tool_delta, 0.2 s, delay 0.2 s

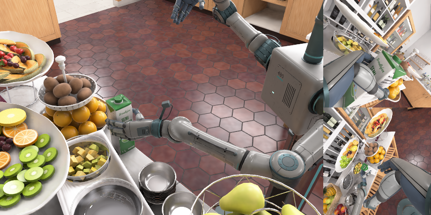R 88 367 991, -10 48 -87, -78 50 37, 93, tips 15 -10 122, 21 103 119, 4 105 123, -13 105 119, -28 101 98. L -143 672 795, -60 15 78, 79 -1 61, 86, tips 15 2 122, 21 -101 120, 4 -98 123, -12 -99 120, -28 -97 101. Camera 833, 0 62 78, 100 0 0

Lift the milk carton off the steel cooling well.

R500500500 L498501511500500500499t500501500i500504501m500501500r500500500l500500500
